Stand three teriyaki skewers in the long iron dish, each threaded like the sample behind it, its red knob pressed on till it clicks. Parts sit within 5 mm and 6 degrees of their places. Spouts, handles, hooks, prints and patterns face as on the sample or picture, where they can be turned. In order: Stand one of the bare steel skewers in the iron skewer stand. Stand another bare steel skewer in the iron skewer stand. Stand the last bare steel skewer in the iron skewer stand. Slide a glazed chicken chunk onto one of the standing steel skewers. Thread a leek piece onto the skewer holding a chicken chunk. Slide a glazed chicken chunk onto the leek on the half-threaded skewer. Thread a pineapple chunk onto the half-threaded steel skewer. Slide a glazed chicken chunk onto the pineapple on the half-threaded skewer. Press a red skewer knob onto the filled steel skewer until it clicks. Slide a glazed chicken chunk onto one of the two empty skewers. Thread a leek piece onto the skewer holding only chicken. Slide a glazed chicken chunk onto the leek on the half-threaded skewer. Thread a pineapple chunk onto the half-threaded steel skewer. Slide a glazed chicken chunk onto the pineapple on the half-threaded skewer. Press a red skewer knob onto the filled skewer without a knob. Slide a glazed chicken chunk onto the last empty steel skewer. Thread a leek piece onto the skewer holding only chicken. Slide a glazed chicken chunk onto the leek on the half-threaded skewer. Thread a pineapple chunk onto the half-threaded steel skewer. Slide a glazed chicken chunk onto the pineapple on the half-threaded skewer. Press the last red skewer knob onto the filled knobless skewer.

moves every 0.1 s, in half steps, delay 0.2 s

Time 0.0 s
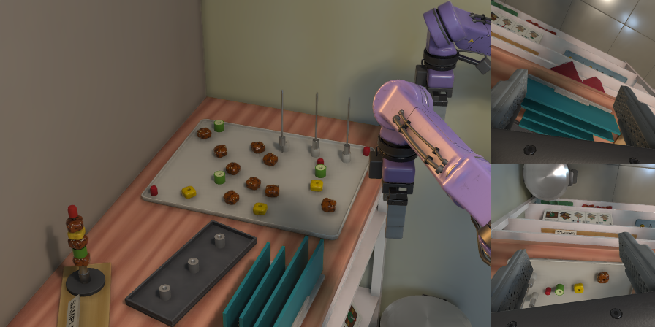C534 R590717613500600500489500401094e662698637 L555711523500600500490500401094e581657443

hold
R500494500 L500494500
R500482500e500482500 L500482500e500482500
R500464500e500464500 L500464500e500464500
R500446500e500448500 L500446500e500448500
R502432498e496442500 L502432498e502440500
R500430498e494440502 L502432498e504438500
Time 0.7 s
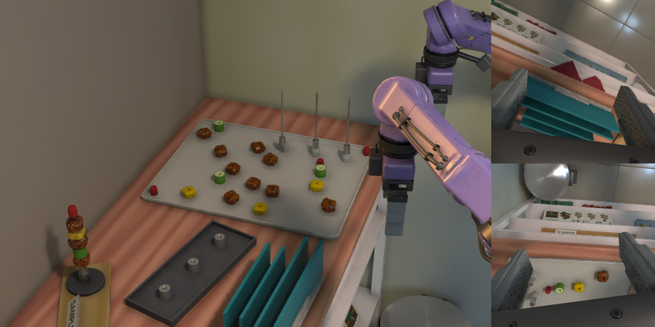C534 R590714614500600500490500401094e662694638 L555707523500600500490500401094e581652443

R500434498e496442500 L500434500e502440500
R500442500e500442500 L500442500e500442500
R500444500e502442500 L500444500e500442500
R500448500e502442500 L500448500e498444500
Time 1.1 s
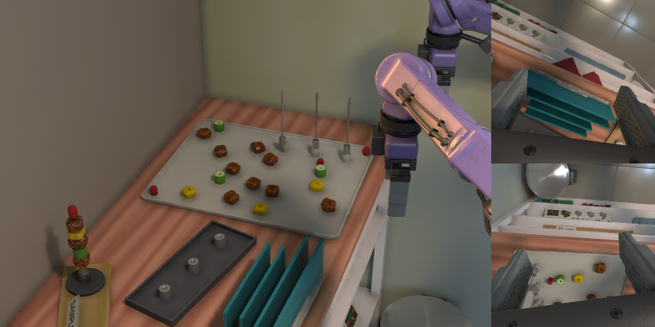C534 R590705613500600500490500401094e661687638 L555698523500600500490500401094e581645443

R500458500e506446498 L500458500e496450498
R500474500
hold
hold
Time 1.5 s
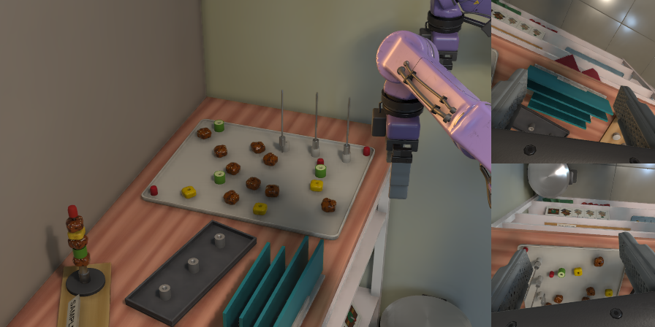C534 R590696613500600500489500401094e662678638 L555689523500600500490500401094e581636443

hold
hold
hold
B501500500
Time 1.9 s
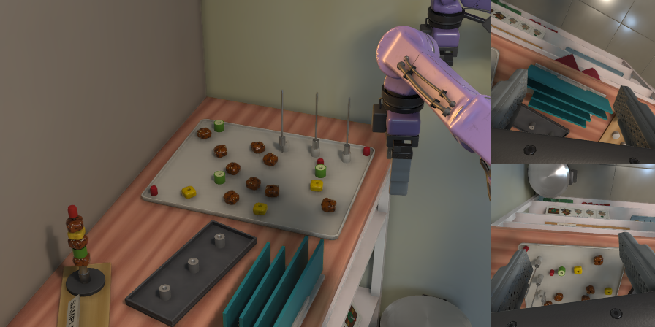C534 R590695614500600500489500401094e662676637 L555688523500600500490500401094e581634443

B508500500
B521500500
B536500500
B548500500
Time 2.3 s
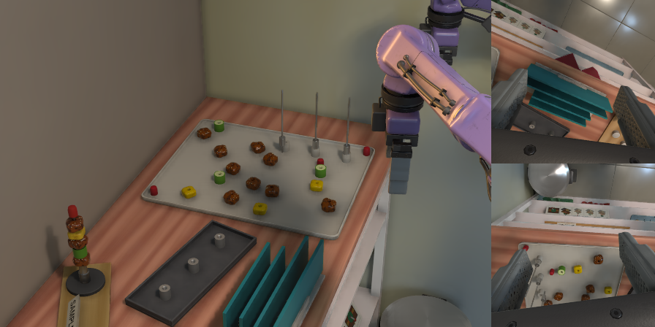C534 R589695614499600500489500401094e661676638 L554688523500600500490500401094e580634443

B557500500
B562500501
B563500501
B561500500
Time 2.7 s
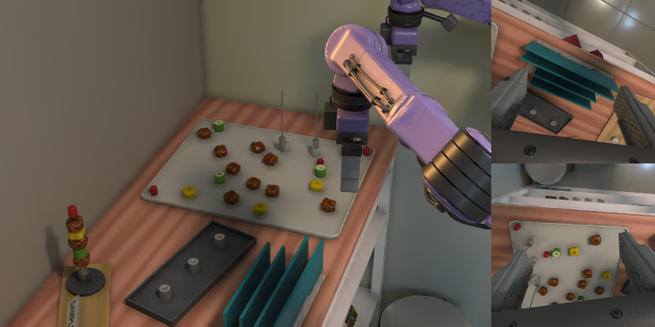C534 R567695616500600500490500401094e643676640 L532688526500600500490500401094e561634445

R504498498 B555500500
B545500500
B533500500
B519500500
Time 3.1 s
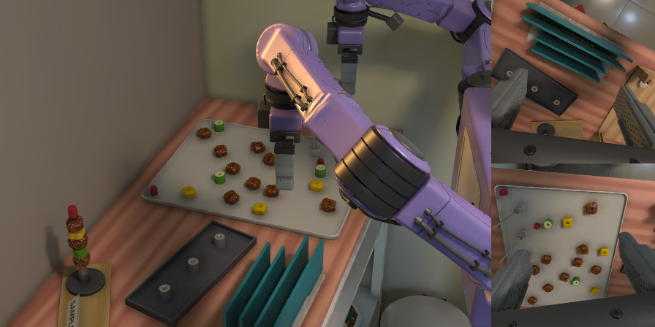C534 R542695618500600500490500401094e617676642 L508688528500600500490500401094e536634448

hold
hold
hold
hold
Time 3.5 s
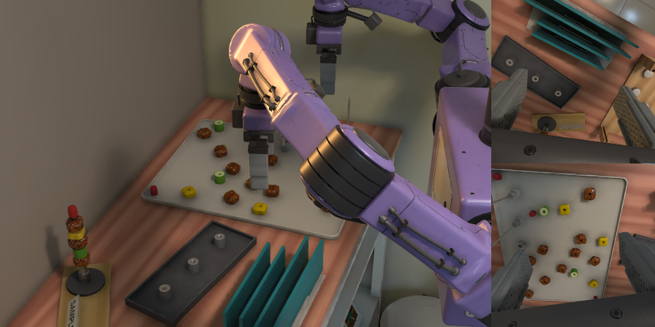C534 R535695619500600500490500401094e608676643 L501688529501600500490500401094e527634449

hold
hold
hold
L504498498
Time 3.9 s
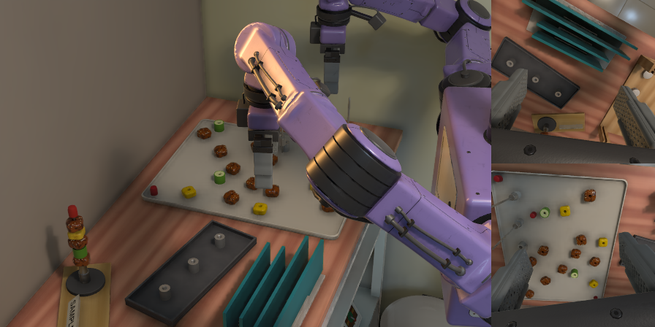C534 R536695619500600500490500401094e608676643 L501688529500600500490500401094e527634449

hold
hold
hold
hold
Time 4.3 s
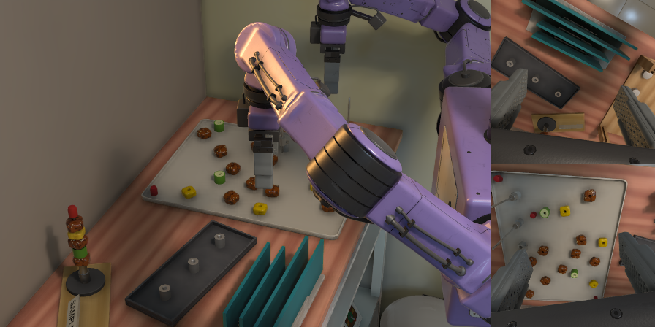C534 R536695619500600500490500401094e608676643 L502688529500600500490500401094e527634449

R498500496500498500500
R494504488496492500500
R485508475492482502500
R472514459488472502500
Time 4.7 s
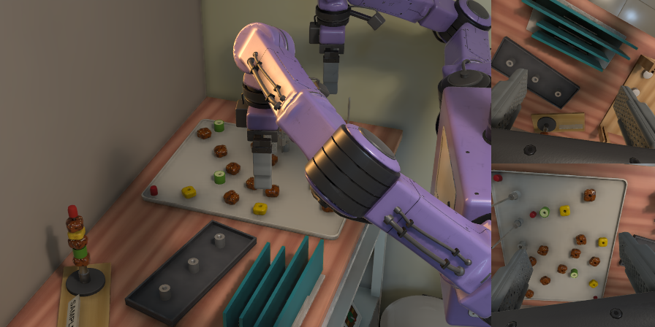C534 R536695619500600500490500400094e608676643 L501688529500600500490500401094e527634448

R460520442484460503500
R451522422482446503500
R444524404480434505500
R438524385480422509500e410506502 Le500500500
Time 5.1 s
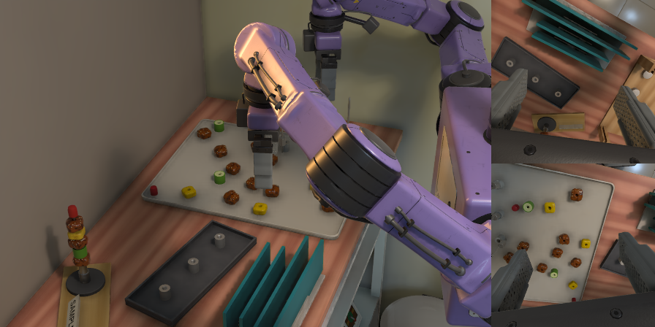C534 R531698611500600492510492401094e601678644 L501688529500600500490500401094e527634448

R435522371481414513500e404494494
R436520359485406515500e396480490
R440522352491400518500e389460480
R444524350497394522500e389444470
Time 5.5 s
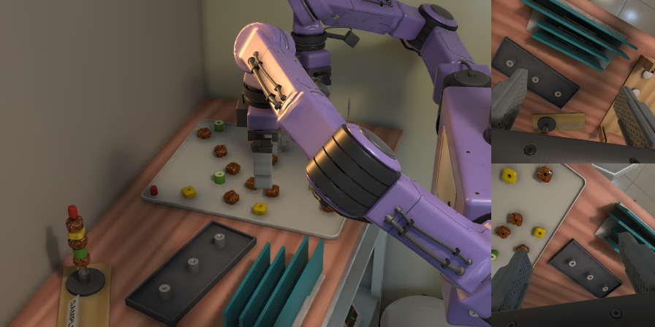C534 R522701595501598483547484413094e590679644 L502688529500600500490500401094e527634449

R448528356503392524500e396426460
R451534370511390528500e406408448
R452540390519392529500e420394439
R453546418527394531500e439382430
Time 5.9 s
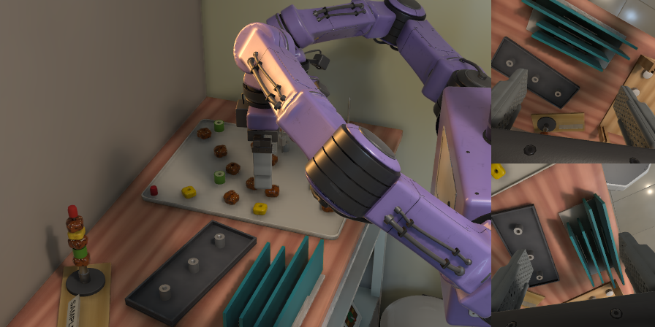C534 R513705571501598482588490453094e573671640 L501688529500600500490500401094e527634449

R448546450533400531500e459376422
R443542484539404532500e479374417
R435534515545412532500e497376414
R430520543549420530500e513382412
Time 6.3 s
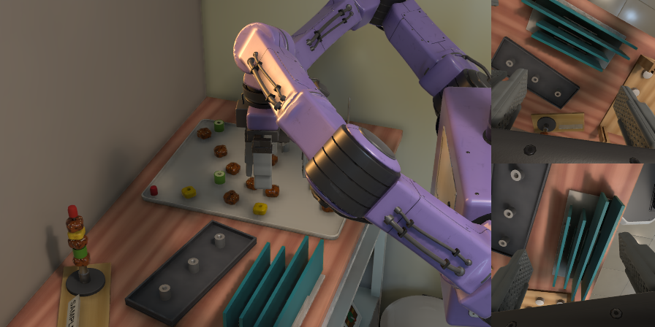C534 R506712558493600494599508508094e561654630 L501688528500600500490500401094e527634449

R429504567551428528500e527390413
R431488583551436524500e537402415
R436474592551444522500e543414422
R444464592547454518500e545428430
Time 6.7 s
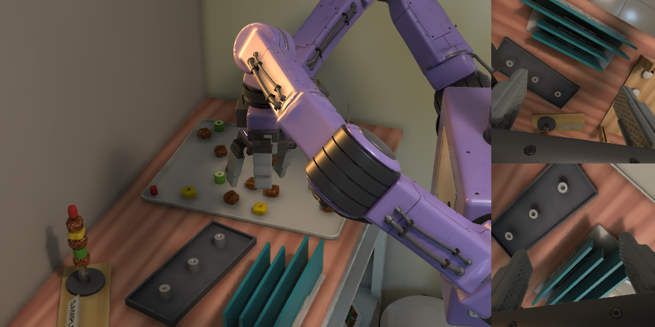C534 R495716564476596513584514552094e561635617 L501688528500600500490500401094e527634449

R455458586541464516500e542442438
R463460575536472511500e536456449
R474466557526480509500e530468461
R485476537518488507500
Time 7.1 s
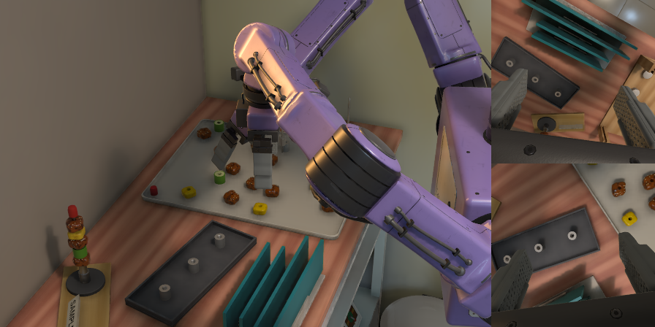C534 R486710579461587529565504576094e569622603 L502688529500600500490500401094e527634448

hold
R498494508
hold
hold
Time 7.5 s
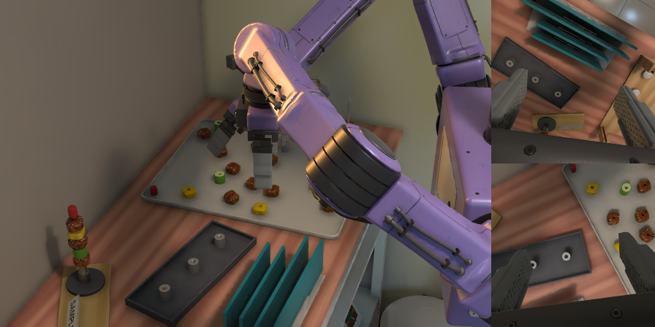C534 R484708584457584533561500579094e571619601 L502688529500600500490500401094e527634448

R500500502500502500462 L500500498
R503508516500506500500 L504496488
R509520534500514498500 L507492474
R516534559500526498500 L512488460
R521544579500536500500 L514486451
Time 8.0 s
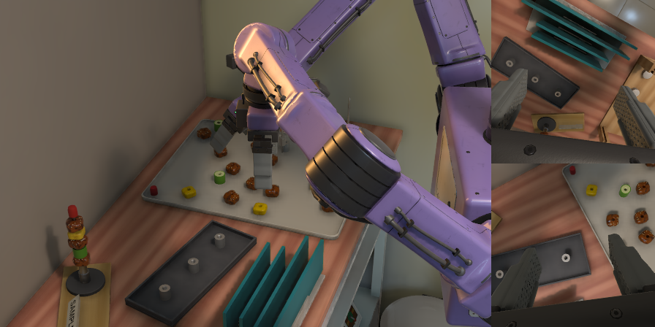C534 R484708585457584534562500578056e571619600 L502688528500600500490500401094e527634447

R526550595502542500500 L518484443
R532552605502544500500e488506504 L519482435
R538554610502546500500e488510510 L521478429
R544554612500546500500 L521478425
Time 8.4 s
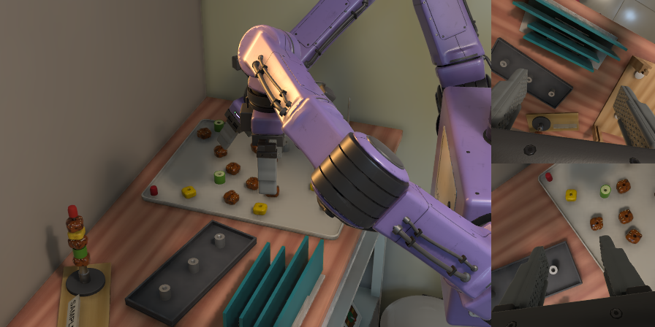C534 R486714595463584540574500567056e570619600 L504686521500600500490500401094e529633441

R546552614500548500500 L523476423
R547552616500548500500 L523476419
R549554616502548500500 L523476417
R549556616502548500500e475522523 L525476417
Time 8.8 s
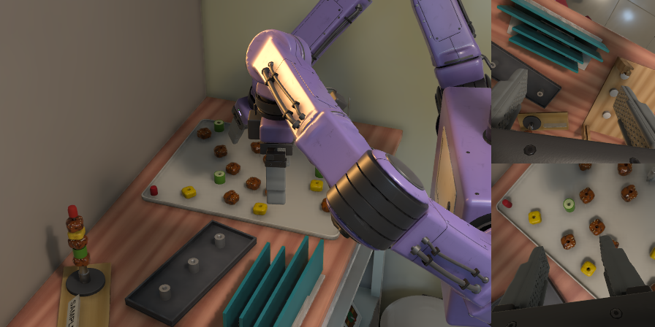C534 R493722613475584548588500547056e568621602 L507683510500600500490500401094e532632430

R549560618502546500500 L523476417
R549562618500546500500 L523476421
R549564618500546500500 L523478425
R549564616500544500500e473544537 L523480429
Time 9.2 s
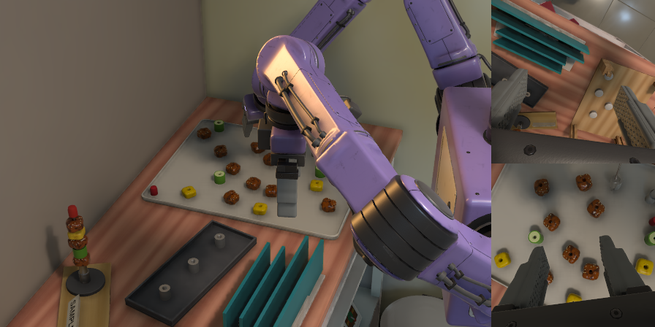C534 R500731631488584553597500522056e565624605 L510679497500600501490501401094e538633418

R546566610502542500500e470550541 L521482433
R540566602502540500500 L518482439
R531560583502534500500 L514484447
R521550565500526500500 L512486454
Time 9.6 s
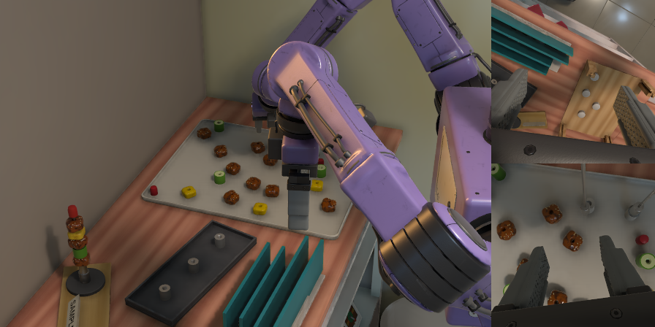C534 R508743652503584554600500495056e559633612 L514675484500600501490501401094e546636406

R512534541500516500500 L507490468
hold
hold
L502500498
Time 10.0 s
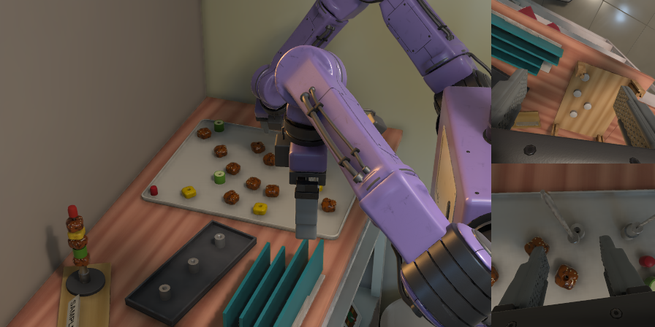C534 R512750662511584553598500481056e556639616 L516673477500600500490500401094e550637402

hold
hold
R500512508500500500482
R501524516
R503538524
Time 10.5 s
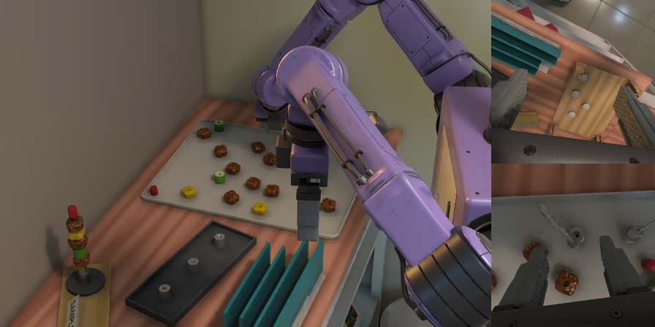C534 R512751662511584553598500481056e555639616 L516673477500600500490500401094e550637402

R505546528
R503542526
R503534522
R502520512e498518512
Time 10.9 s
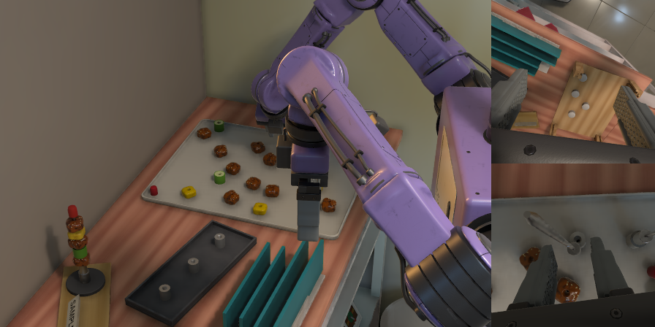C534 R512756665511584553598500481038e554643617 L516673477500600500490500401094e550637402

hold
R502502502
hold
hold
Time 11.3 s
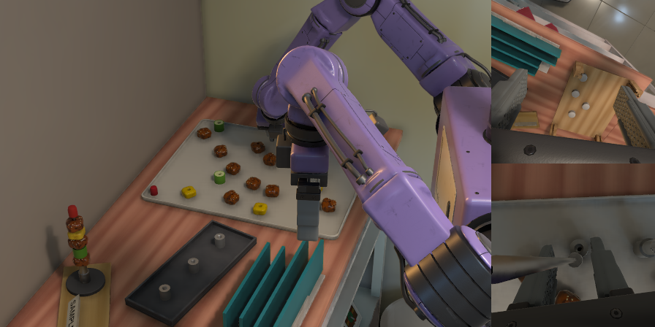C534 R513760668511584553598500481038e553646619 L516673477500600500490500401094e550637402

hold
R500500500500500500462
hold
hold
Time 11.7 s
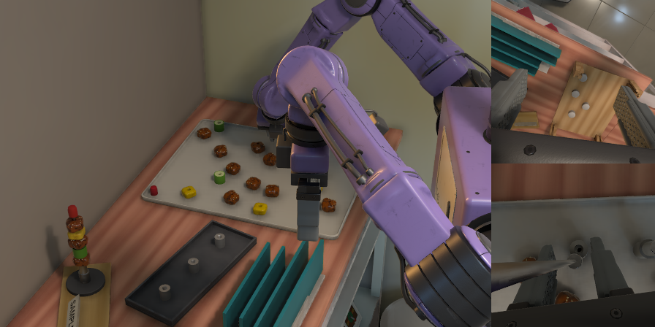C534 R513760668511584553598500481038e553646620 L516673477500600500490500401094e550637402

hold
R500498500
R500482500
R500462498
R494438488500494500500
R489422470500486500500
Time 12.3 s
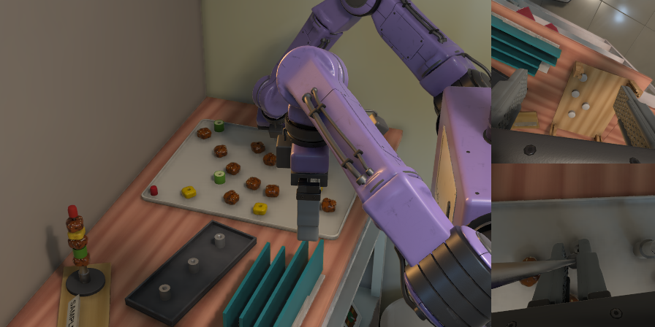C534 R513760668511584553598500481014e553646620 L516673477500600500490500401094e550637402

R477432435500478500500e527446471
R466450403500472500500e510452458
R455472378500470500500e492462450
R449484368500468500500e480470445
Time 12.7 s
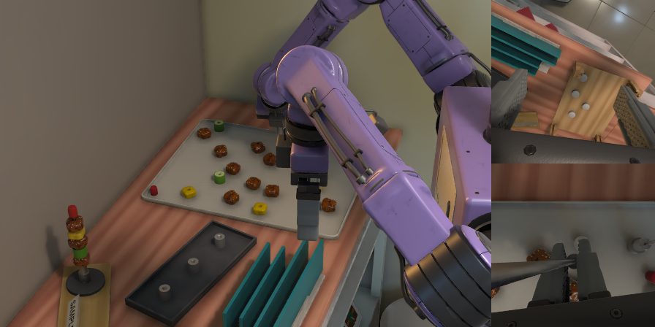C534 R510748663506584554599500488014e558637615 L516673477500600500490500401094e550637402

R449492362500468500500e474476443
R449496360500466500500e472482443
R451498360500466500500e470486443
R449498360498466500500e470490443
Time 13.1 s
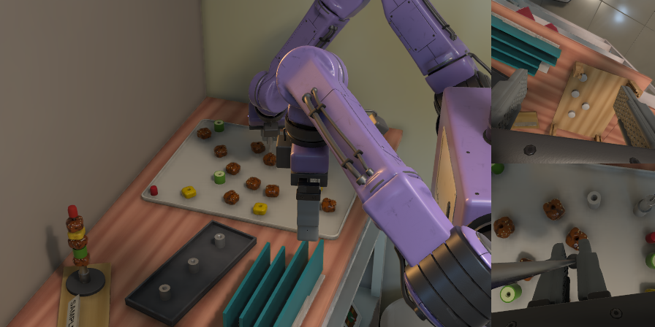C534 R504746645498584555600500503014e555633608 L516673477500600500490500401094e550637402

R449500360498466500500e470494443
R449500360498466500500e468498441
R450502358500466500500e468502441
R449500360500468500500
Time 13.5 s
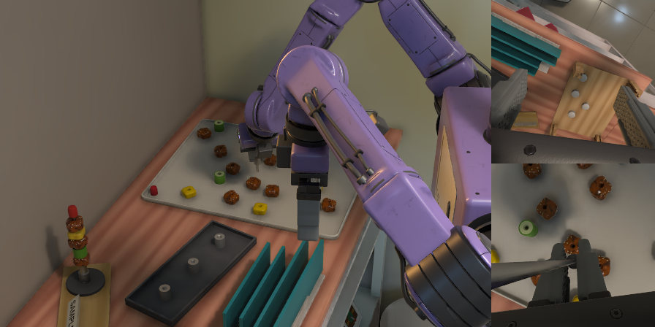C534 R495745620487584553597500524014e549631597 L516673477500600500490500401094e550637402

R449502360500466500500
R449502360498466500500
R448502358498466500500e470516445
R448502358498466500500e470520447
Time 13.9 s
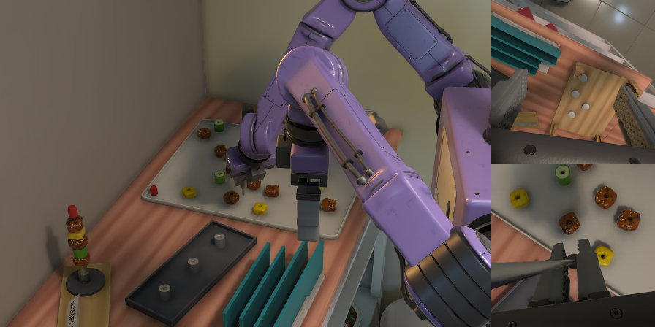C534 R488745601479583551592500539014e545631589 L516673477500600500490500401094e550637402

R448502358498466500500e470522447
R448502358498466500500e470526445
R447502360500466500500e470530445
R447502360500466500500
